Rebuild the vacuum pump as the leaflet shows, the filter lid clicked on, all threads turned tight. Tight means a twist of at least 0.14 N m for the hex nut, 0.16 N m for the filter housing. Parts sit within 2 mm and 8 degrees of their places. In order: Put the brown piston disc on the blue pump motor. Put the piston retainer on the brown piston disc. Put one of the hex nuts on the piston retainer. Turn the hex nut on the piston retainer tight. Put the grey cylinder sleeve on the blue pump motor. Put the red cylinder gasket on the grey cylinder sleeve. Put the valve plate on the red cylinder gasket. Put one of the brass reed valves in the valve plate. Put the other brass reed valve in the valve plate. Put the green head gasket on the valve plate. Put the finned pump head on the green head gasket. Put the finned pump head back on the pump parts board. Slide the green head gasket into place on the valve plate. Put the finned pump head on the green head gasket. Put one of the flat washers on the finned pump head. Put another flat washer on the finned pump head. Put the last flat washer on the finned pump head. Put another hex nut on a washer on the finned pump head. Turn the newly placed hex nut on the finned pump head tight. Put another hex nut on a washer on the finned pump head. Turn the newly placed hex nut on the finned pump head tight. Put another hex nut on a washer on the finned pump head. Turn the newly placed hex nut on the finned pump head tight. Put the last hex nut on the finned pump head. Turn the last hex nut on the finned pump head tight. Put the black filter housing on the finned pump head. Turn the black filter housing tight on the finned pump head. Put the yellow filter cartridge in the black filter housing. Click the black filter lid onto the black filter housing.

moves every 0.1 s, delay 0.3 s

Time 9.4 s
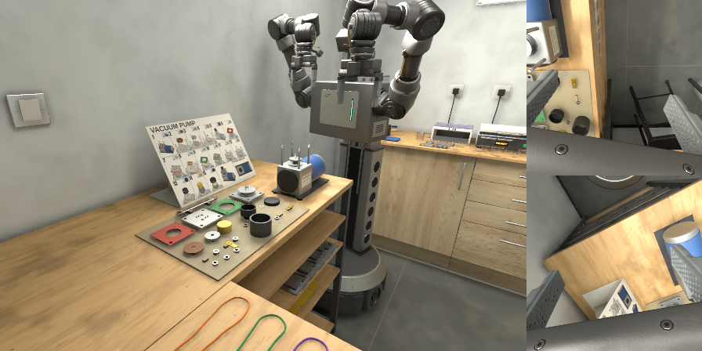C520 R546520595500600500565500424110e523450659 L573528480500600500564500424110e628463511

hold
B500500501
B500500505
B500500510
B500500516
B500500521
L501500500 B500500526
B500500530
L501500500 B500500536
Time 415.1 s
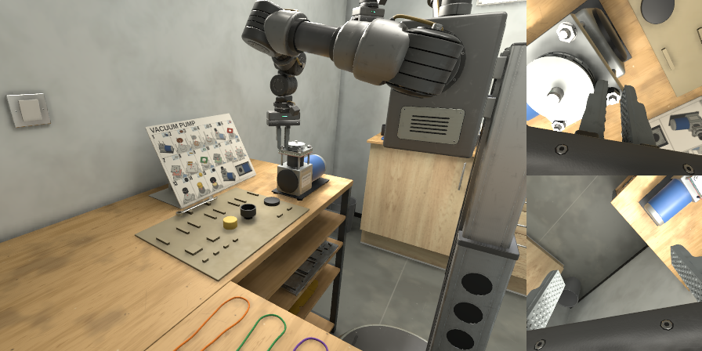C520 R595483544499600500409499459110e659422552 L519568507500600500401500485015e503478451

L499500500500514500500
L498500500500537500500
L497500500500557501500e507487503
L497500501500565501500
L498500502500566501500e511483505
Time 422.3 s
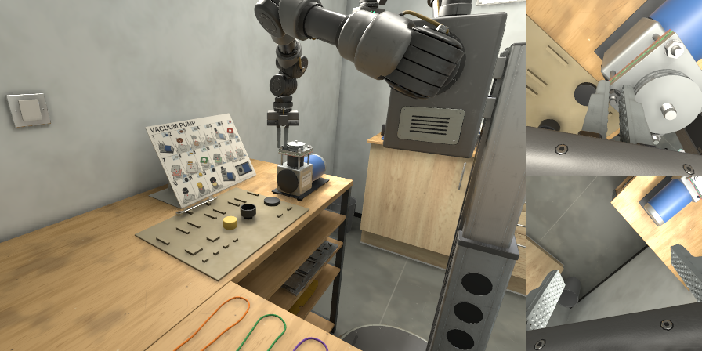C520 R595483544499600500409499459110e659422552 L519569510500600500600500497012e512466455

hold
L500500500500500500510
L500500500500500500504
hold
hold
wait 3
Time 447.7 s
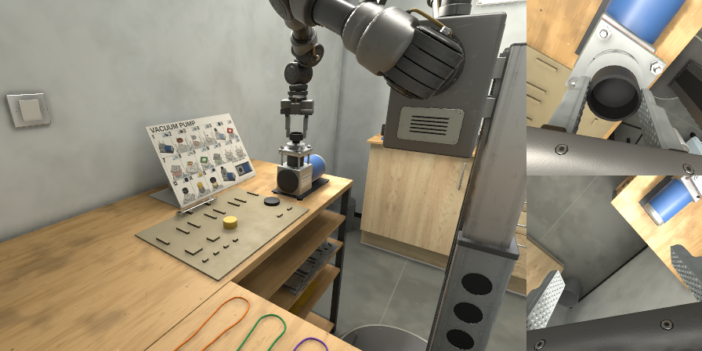C520 R595483544499600500409499459110e659422552 L531559510500600500587500451049e519457456

L500500499500567500500e500500500
L500500499500566500500
L500499499500553500500
L500499499500529500500
L500499499500510500500
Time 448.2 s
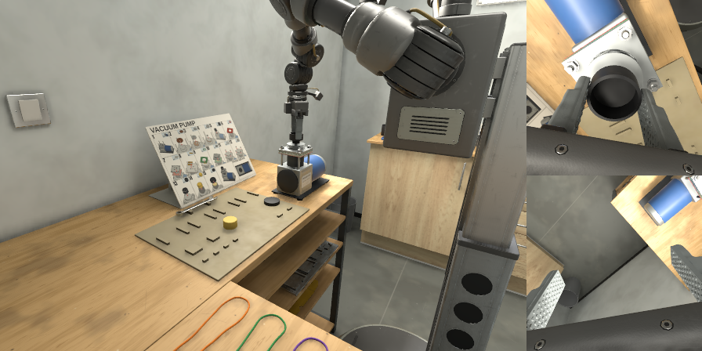C520 R595483544500600500409499459110e659422551 L531559510500600500494500400049e520456456

hold
hold
L500499499500500500510
L500499499500499500508
hold
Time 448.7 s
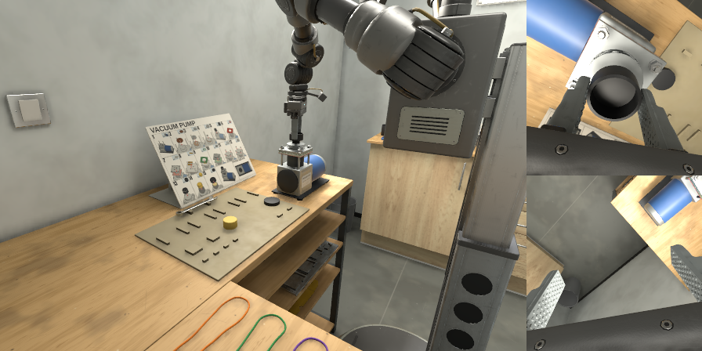C520 R595483544500600500409499459110e659422551 L531559510500600500468500405049e522454457

hold
L500500500500496500500
L500500500500476500500
L500500500500452500500
L500500500500437500500
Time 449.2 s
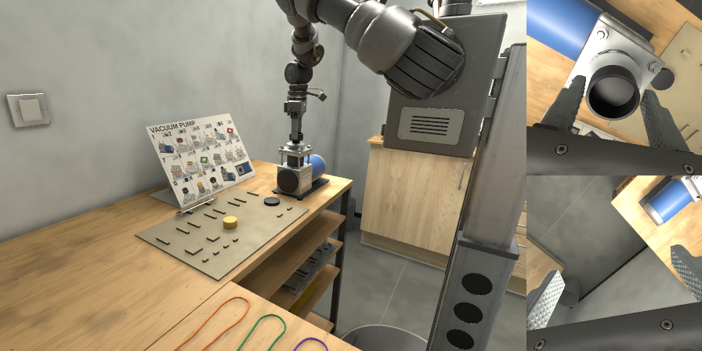C520 R595483544499600500409499459110e659422551 L531559510500600500471500404057e522454456

L499500500500434500500
L499500500500434500500
L500501500500434500500
L501500500500434501500
L501500500500434501500
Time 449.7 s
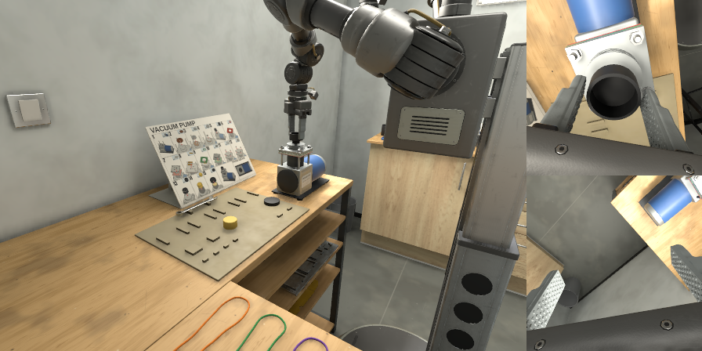C520 R595483544499600500409499459110e659422551 L531559510500600500562500421057e516461456

L500500500500434500500
L500500499500433500500e492513499
L499500499500433500500
L500500499500433500500e498504500
L500500500500434500500e499502500
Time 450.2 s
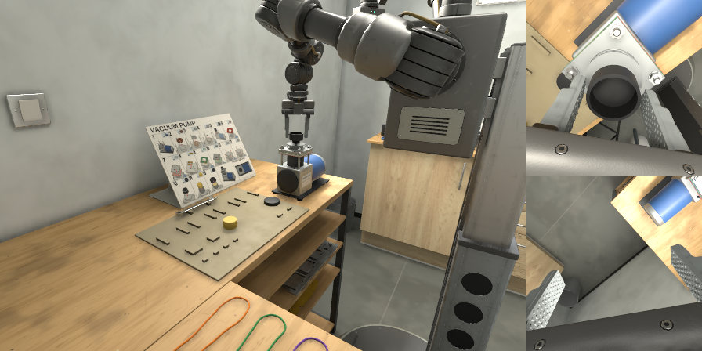C520 R595483544499600500409499459110e659422551 L531559510500600500598500521057e511468455

L501499500500434500500e501498500
L501500500500433500500e500502501
L501500500500433500500e501499500
L500500500500433500500e501499500
L500500500500433500500e501498500
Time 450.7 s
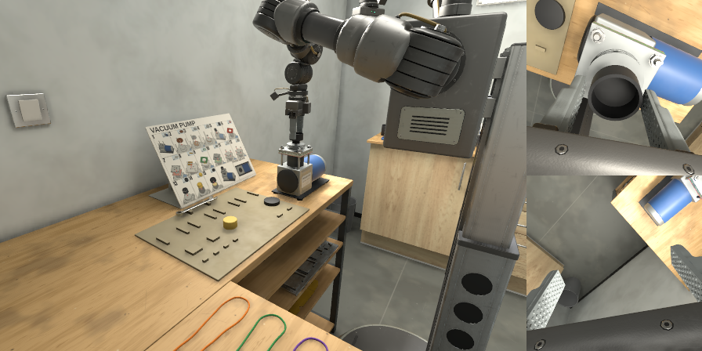C520 R595483544499600500409499459110e659422551 L531559510500600500524500597057e510470455

L500500500500434500500e499501500
L500500500500437500500e499500499
L500500499500458500500
L500500499500481500489
hold
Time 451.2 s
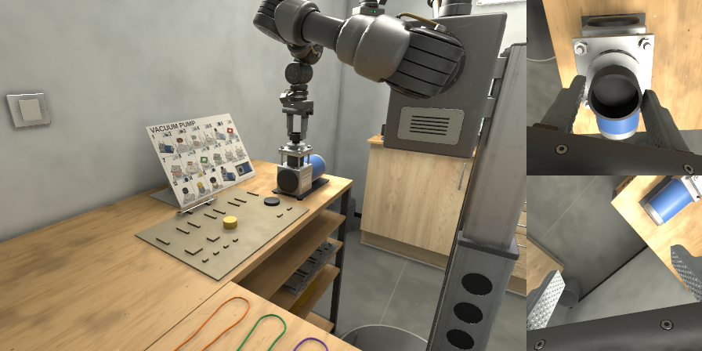C520 R595483544499600500409499459110e659422551 L531559510500600500423500564057e510470456

L500500500
hold
L501500500500505500500
L501500500500526500497
L501500500500549500497e506488500
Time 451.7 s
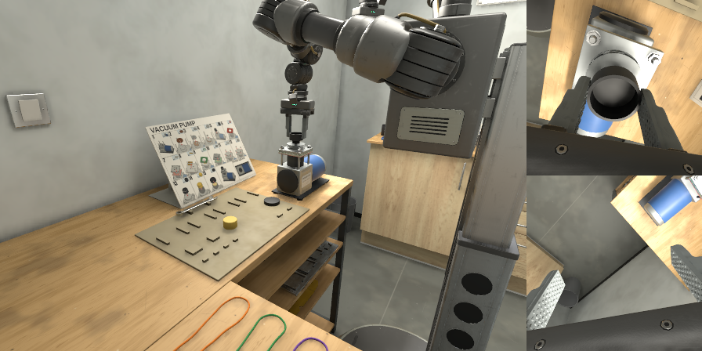C520 R595483544499600500409499459110e659422551 L531559510500600500414500551049e510470456

L501500500500563500497
L501500499500566500497
L501500499499567500497e510484500
L501500499499567500500
L501500499500567500500
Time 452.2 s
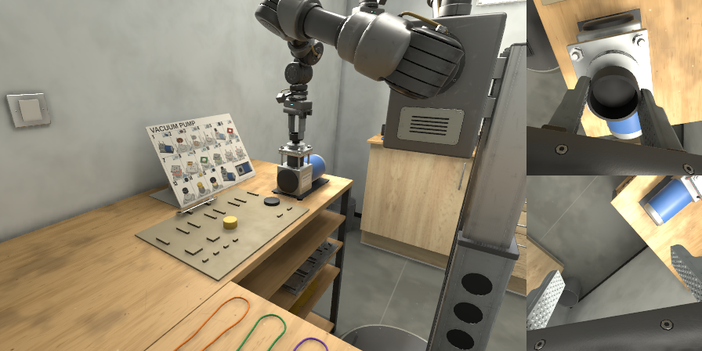C520 R595483544500600500409500459110e659422551 L531559510500600500472500596049e512465455

L501500499500566500500e512484501
L501500499500566500500
L501500498500567500500e508491501
L501500498500567500500e502498500
L500500498500566500500e501499500
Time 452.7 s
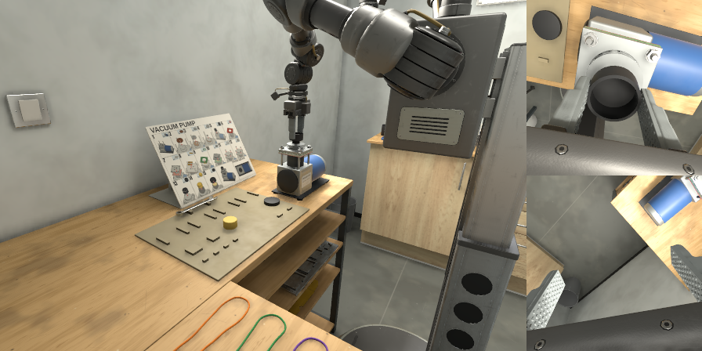C520 R595483544500600500409500459110e659422551 L531559510500600500575500567049e518458456

L500500498500566500500e500500501
L500500498500566501500e500500501
L500500498500567501500e499501500
L500500499500567500500e498502499
L500500499500567500500e501500500
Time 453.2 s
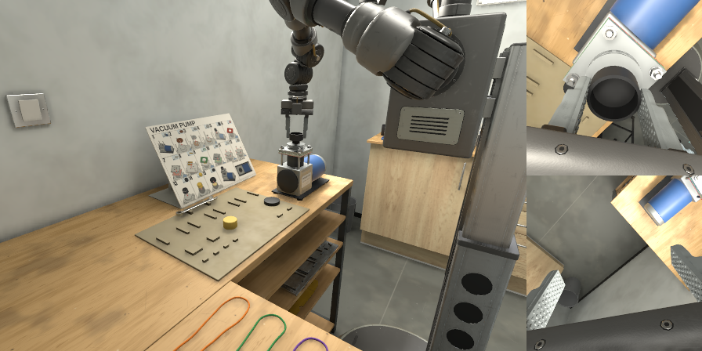C520 R595483544499600500409499459110e659422552 L531560510500600500592500462049e519457456

L500500499500566500500e501499500
L500500499500567500500
L500500499500562500500
L499500499500542500500
L499500499500519500500
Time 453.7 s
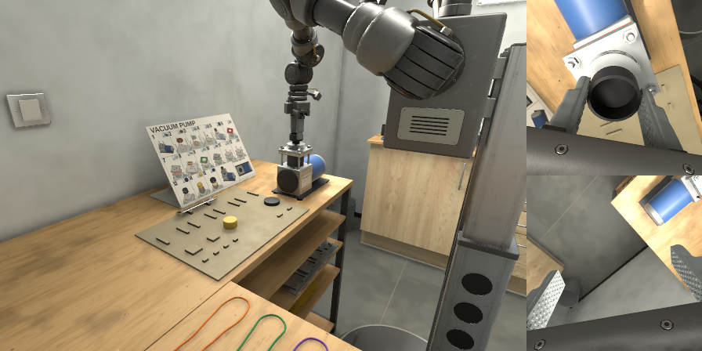C520 R595483544499600500409499459110e659422551 L531560510500600500506500400049e520456456

hold
hold
hold
L500500499500499500508
hold
